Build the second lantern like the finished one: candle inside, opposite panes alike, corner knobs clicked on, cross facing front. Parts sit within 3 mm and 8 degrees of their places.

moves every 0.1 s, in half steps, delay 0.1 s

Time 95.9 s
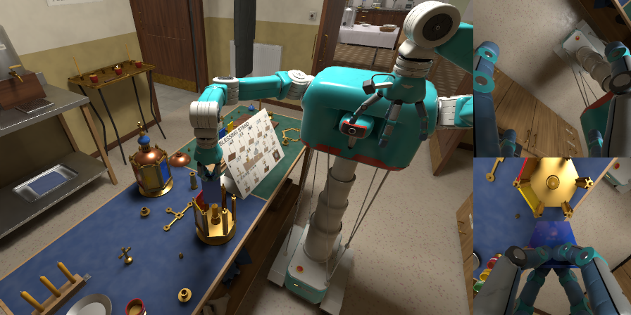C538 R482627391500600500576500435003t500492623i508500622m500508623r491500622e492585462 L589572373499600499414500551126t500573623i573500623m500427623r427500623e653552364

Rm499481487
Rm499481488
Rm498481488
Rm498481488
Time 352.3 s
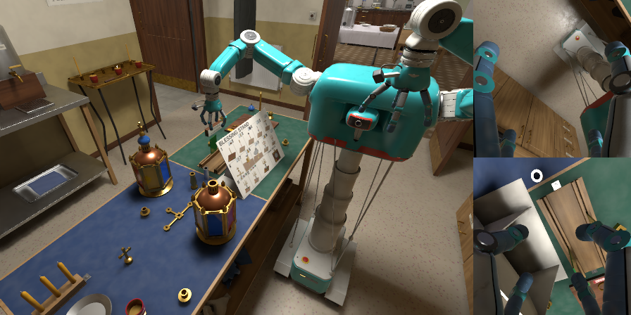C538 R479642509500600500522500597067t500460623i540500623m500540623r460500623e521566564 L604572394499600500414500551126t500573623i573500623m500427623r427500623e667553385

B429500501
B428500501
B427500501
B427500501
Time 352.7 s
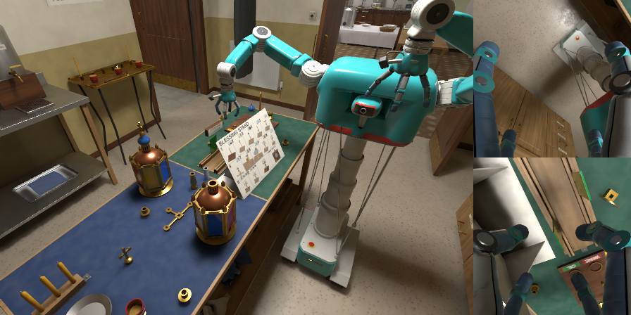C538 R495642536500600500522500597067t500460623i540500623m500540623r460500623e537566591 L620572421499600500414500551126t500573623i573500623m500427623r427500623e684553412

B426500501
B425500501
B426500501
B427499502
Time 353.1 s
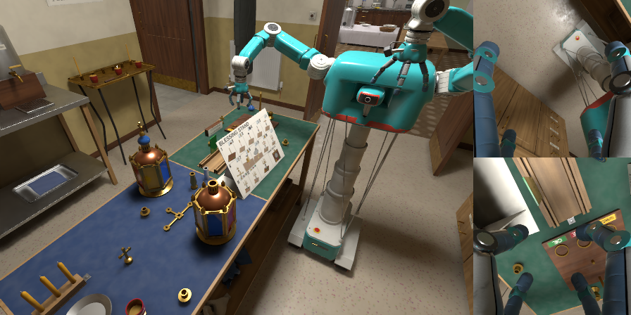C538 R512642563500600500522500597067t500460623i540500623m500540623r460500623e554566618 L637572449499600500414500551126t500573623i573500623m500427623r427500623e700553440

B428499502
B430500500
B431500499
B434500499
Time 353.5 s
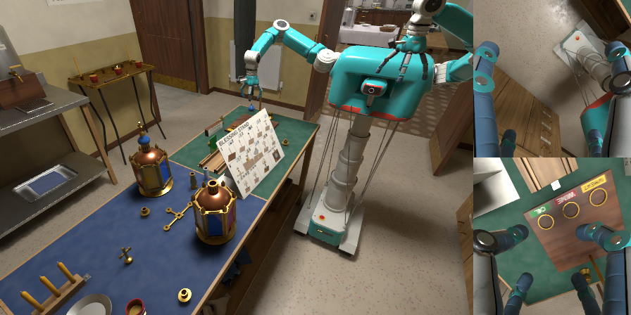C538 R527642589500600500522500598068t500460623i540500623m500540623r460500623e569566644 L653572475499600500414500551126t500573623i573500623m500427623r427500623e716553467

B437500499
B438500499
B442500499
B447500499
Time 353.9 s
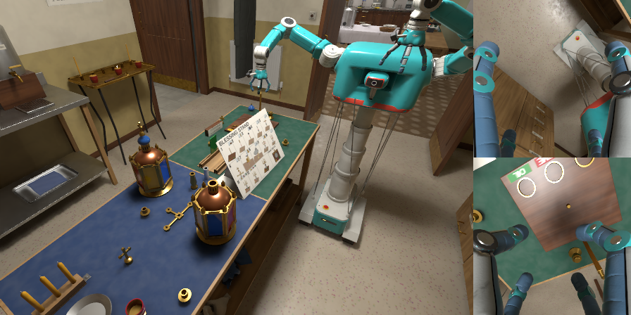C538 R539642609500600500522500598068t500460623i540500623m500540623r460500623e579566662 L665572495499600500414500551126t500573623i573500623m500427623r427500623e727553484

B450500500
B454500500
B459500500
B463500500
